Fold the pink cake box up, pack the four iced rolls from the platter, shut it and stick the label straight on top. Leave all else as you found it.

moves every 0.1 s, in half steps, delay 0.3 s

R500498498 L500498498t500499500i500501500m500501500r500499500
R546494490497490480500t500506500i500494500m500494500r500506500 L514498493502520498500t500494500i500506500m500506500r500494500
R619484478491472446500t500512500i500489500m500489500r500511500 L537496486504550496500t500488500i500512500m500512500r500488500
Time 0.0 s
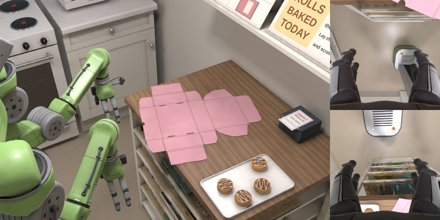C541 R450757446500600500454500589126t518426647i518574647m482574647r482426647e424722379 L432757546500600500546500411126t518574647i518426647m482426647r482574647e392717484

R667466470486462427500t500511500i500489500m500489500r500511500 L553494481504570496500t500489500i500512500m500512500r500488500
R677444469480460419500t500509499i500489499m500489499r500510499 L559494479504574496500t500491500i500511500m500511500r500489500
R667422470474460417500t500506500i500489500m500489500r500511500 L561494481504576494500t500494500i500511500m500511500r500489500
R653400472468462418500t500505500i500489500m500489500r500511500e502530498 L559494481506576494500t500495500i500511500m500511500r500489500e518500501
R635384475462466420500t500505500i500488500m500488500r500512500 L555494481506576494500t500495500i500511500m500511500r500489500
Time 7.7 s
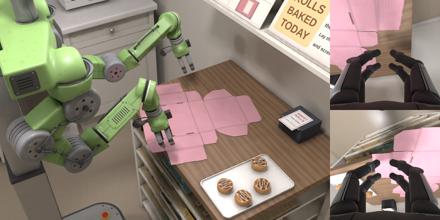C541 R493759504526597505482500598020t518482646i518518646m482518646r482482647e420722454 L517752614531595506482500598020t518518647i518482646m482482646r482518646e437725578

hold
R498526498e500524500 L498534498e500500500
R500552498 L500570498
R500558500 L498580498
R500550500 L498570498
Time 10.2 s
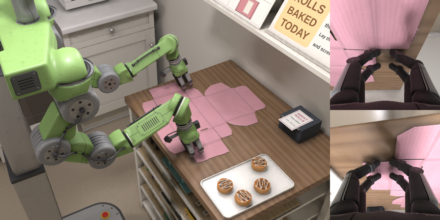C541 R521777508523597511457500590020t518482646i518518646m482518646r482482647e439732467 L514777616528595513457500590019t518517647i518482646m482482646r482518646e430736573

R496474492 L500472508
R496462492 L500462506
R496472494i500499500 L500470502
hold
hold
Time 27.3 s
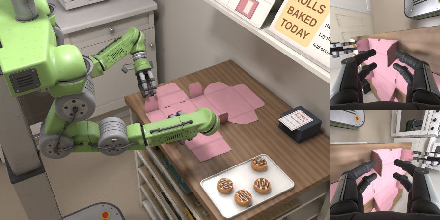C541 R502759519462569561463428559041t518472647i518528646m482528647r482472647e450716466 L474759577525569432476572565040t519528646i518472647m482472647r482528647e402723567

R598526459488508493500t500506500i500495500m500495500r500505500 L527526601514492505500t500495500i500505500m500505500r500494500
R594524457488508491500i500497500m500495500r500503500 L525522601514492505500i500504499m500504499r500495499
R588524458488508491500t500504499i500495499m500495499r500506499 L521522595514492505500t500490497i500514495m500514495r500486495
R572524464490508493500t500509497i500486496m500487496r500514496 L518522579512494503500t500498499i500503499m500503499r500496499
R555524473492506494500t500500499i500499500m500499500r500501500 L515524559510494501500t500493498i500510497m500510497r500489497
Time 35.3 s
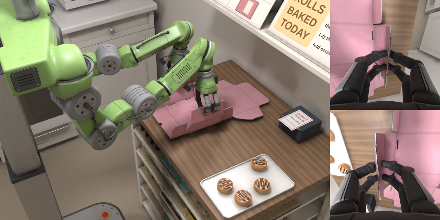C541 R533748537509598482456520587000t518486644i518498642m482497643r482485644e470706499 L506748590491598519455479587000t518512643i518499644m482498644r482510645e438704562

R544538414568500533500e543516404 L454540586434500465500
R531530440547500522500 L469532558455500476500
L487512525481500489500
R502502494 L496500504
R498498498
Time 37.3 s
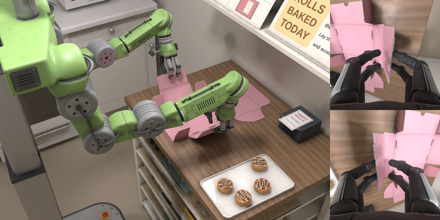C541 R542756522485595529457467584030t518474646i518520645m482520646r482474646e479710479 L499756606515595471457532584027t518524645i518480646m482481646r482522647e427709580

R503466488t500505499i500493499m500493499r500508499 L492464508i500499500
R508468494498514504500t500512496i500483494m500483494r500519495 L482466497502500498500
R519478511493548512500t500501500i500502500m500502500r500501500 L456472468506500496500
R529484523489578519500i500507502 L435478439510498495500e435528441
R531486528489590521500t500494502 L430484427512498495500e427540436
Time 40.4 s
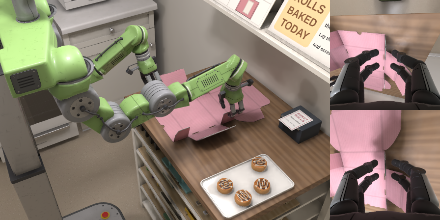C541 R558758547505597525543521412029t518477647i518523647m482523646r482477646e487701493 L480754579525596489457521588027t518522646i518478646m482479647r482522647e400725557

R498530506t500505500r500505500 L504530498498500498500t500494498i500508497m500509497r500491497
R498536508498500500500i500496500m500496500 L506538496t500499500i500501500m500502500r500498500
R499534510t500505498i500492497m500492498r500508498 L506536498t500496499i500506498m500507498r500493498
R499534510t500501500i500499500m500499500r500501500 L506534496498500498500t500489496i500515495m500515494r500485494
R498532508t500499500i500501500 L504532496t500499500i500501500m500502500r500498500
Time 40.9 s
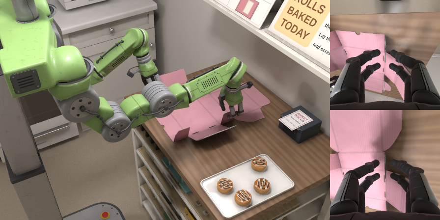C541 R558763548505597525543520412021t518482646i518518647m482519646r482481646e487702494 L481759578525596488457522587018t518517645i518483645m482484645r482516645e399728557

R496520504t500498501m500502501 L502520498t500504502i500495503m500494503r500507503
Li500490504m500489504r500511504
R498498498
L498498498i500498500m500497500r500502500
hold
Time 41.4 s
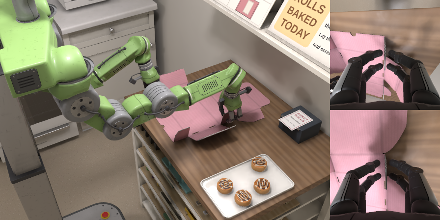C541 R558770550505597525543520412020t518482646i518518646m482518646r482482646e488704496 L482766578526596487457523587017t518517646i518484646m482484646r482516646e399731556

hold
Rt500505500i500496500m500496500r500504500 L498498500498500498500t500495500i500504500m500504500r500495500
L496498502496500498500
Rt500505500i500496500m500496500r500505500 Lt500495500i500504500m500504500
R498498500500500498500t500505500i500496500m500496500r500505500 L500500500502500502500t500495500i500504500m500504500r500495500
R500494508493500486500t500505500i500496500m500496500r500505500 L518496497511502511500t500495500i500504500m500504500r500495500
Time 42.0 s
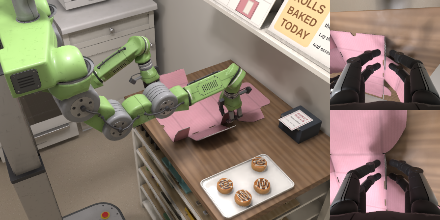C541 R558770550505597525543520412014t518485646i518516646m482516646r482484646e488705496 L482766578527595486457525587014t518514647i518484646m482484646r482515646e399731556

R505492518485502473500t500505500i500496500m500496500r500505500 L536492496519502523500t500495500i500504500m500504500r500495500
R509492524486502463500t500505500i500496500m500495500r500505500 L554490497522502531500t500495500i500504500m500504500r500495500
R509490528494502458500t500505500i500495500m500495500r500505500 L562492499518502535500t500495500i500504500m500504500r500495500
R501494522508502456500t500501500i500495500m500499500r500505500 L562494497506502532500t500499500i500505500m500504500r500495500
R491496514518502455500t500506497i500491496m500491496r500508496 L554498495494500530500i500500499m500505500
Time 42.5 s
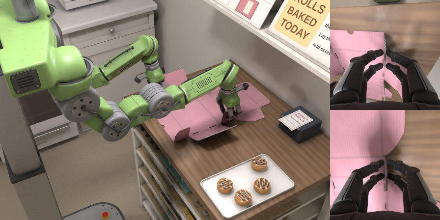C541 R560769553522596517545506411002t518493647i518510646m482510647r482491647e483708498 L488765578512599496456509589002t518507647i518490646m482489646r482509647e411726558

R478500503522500455500t500517490i500475486m500475486r500524486 L540500494487500529500t500497499i500503499m500501500r500499500
R472500499522500457500t500528482i500463473m500462474r500535474 L528500497487500527500t500485493i500518491m500516492r500483491
R470504496520500459500t500529480i500461470m500461471r500537471 L520500499487500525500t500474485i500534480m500531480r500469479
R472508495518500463500i500462471m500461472r500536472 L518500501487500521500t500468478i500543468m500539470r500460468
R476512495515500471500i500463473r500535474 L516500503491500516500t500469479r500462469
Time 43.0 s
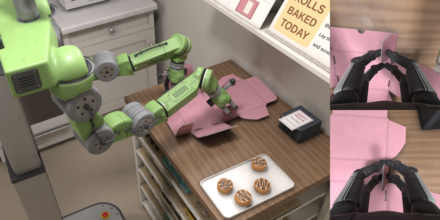C541 R559767556557577528544500410000t518494646i518507646m482508646r482495645e464726490 L501765578482598492456499590002t518507647i518489647m482493647r482505647e437710563

R480516495513498481500m500461473 L512500503493498510500t500470480r500462470
R486516497507498490500 L508500500494498504500t499471481m500537472
R492516498504500498500
L506498498
hold
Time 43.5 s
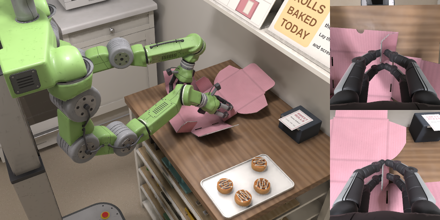C541 R556766555574557536545499411000t518495646i518507645m482508645r482496645e452736482 L503766578467593485456499590000t519505646i518490647m482494645r482503645e449701567

L504498498
hold
hold
Lm500520488r500480487
Lm500491500r500507499
Lr500511502
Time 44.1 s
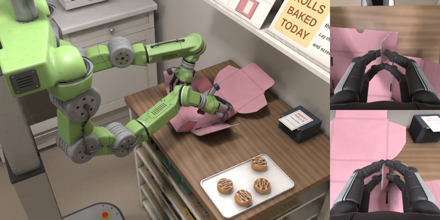C541 R556766555574557536545499410000t518494646i518507645m482508645r482496645e452736482 L503766578467593485456499590000t519505646i518490647m482494645r482503645e449701568

Lm500489501r500512503
Lm500489502r500514503
Lr500513502
Lr500513501
Lr500513501
hold
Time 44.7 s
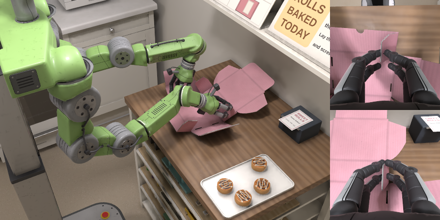C541 R556766555574557536545499410000t518494646i518507645m482508645r482496645e452736482 L503766578467593485456499590000t519505646i518490647m482480646r482520648e449701568

hold
hold
Rt500529479m500479488r500515492
Rm500507499r500490501
Rt500529480r500492500
Ri500463472m500507498r500493499
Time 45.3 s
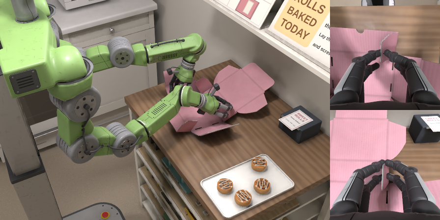C541 R556766555574557536545499410000t518495646i518507645m482509645r482496645e452736482 L503766578467593485456499590000t519505646i518490647m482479647r482532649e449701568

Rm500508498r500489501
Rm500511501r500487502
R494514494m500515503r500486503
Rm500516503r500486502
hold
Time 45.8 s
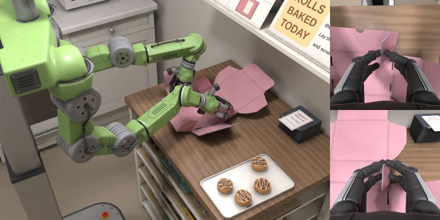C541 R556766556574557536544500410000t518495646i518507645m482520643r482483645e452736482 L503766579467593485456500590000t519505646i518490647m482479647r482532649e449701568

hold
hold
hold
R494512496498506504500 L502512498502506496500
R490510495496510506500 L502524502502510492500
R480506491495508512500 L509514512505506484500
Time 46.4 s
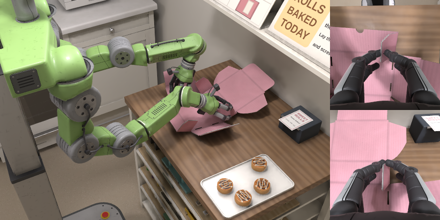C541 R556766556574556537544500410000t518495646i518507645m482535646r482469647e452736482 L503766578467593485456500590000t519505646i518490647m482479647r482532649e449701567

R471502487493504518500 L513498523509502476500
R465500482491500520500 L516498533512500469500
R461500478491498522500 L518500537512498467500
R461504476491498524500 L520506533512498465500
R463508476491500524500 L517514529512498465500
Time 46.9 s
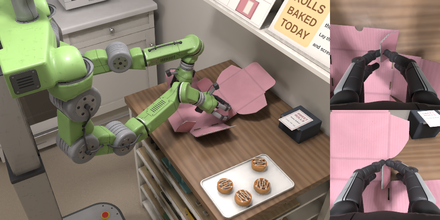C541 R552765554571563530539500408000t518495646i518508646m482535646r482469647e451734483 L505767582478597492462499592000t519504645i518490647m482479647r482532649e444709567

R467512478491500524500 L513520525510498467500
R471514479491498522500 L509524522509498472500
R481516487 L503524516507500482500
Re506518504 Le482536495
Re508520506
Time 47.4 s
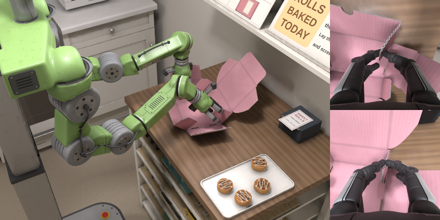C541 R544764547559576525539501408000t519495645i518508645m482535646r482469647e451730481 L511766589505600502461501592000t517500643i518488647m482479647r482532649e435720566

Re508514506
hold
hold
R492514500496520508500 L502516506504518496500
R488514501497536510500 L511514511506534494500
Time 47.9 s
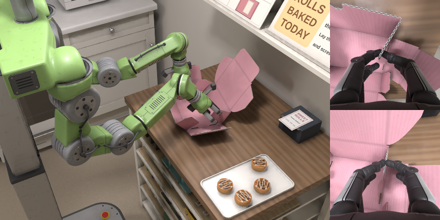C541 R542764546557578525539501408000t519496645i518508645m482535646r482469647e451732481 L512766590510599503461501592000t517499643i518487647m482479647r482532649e434723566

R482516497495528512500 L515518521505528488500
R476518493495510514500e502504508 L513522527505512482500e488518503
R471522489495502516500 L511526521505502478500
R469524490495500518500 L511526513505500478500
R473526489495500516500 L508528506507500480500
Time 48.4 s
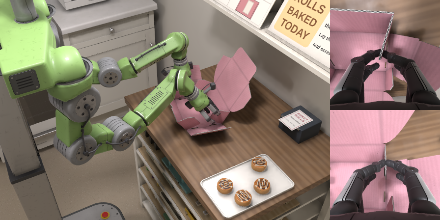C541 R540764546557581514523501403000t519496645i518508645m482535646r482469647e451730484 L515767593516599503477501597000t517499643i518488647m482479647r482532649e434724567

R478524491495500516500 L508528504509500480500
R482524493495500514500 L506526502507500484500
R486522495495502512500 L504520502507500488500
R490518495 L500514500506500492500
R496514496498500506500
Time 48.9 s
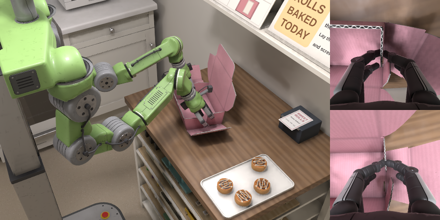C541 R534768544548587512523500403000t519496645i518508645m482535646r482469647e451730484 L519772596532594506477501597000t517500644i518488647m482479647r482532649e428731566

R498512496
hold
hold
hold
Lm500510500r500486498
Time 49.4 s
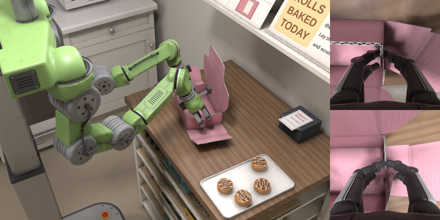C541 R532769544546588511523500403000t519496645i518508645m482535646r482469647e451730484 L519773596536593508478500597000t517500644i518488647m482479647r482532649e427732565

Lm500516494r500483496
Lm500516494r500483496
Lm500516493r500483494
Lm500515492r500486495
Lm500515492r500487495
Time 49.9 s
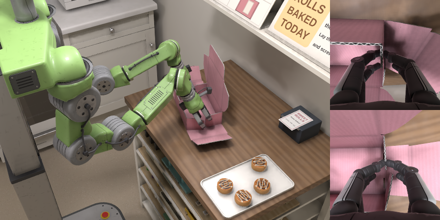C541 R532769544546588511523500403000t519496645i518508645m482535646r482469647e451730484 L519773596536593508478500597000t517500644i518488647m482490644r482520646e427732565

Lm500515492r500488496
Lm500515492r500487495
hold
hold
Rm500491502r500499500
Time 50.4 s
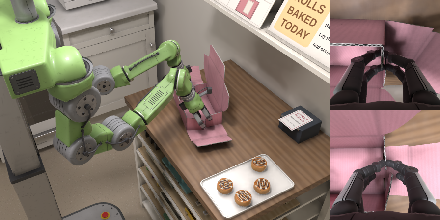C541 R532769544546588511523500403000t519496645i518508645m482535646r482469647e451730484 L519773596536593508478500598000t517500644i518489647m482494642r482508643e427732565

Rm500493503
Rm500493503
Rm500491501r500499500
Rm500489500
Rm500488499
Rm500488499
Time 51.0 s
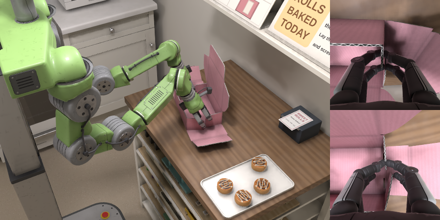C541 R532769544546588511523500403000t519496645i518508645m482527649r482468647e451730484 L519773596536593508478500597000t517500644i518489647m482494642r482508643e427732565

hold
Rm500488497
Rm500487496
Rm500491497
Rm500498500
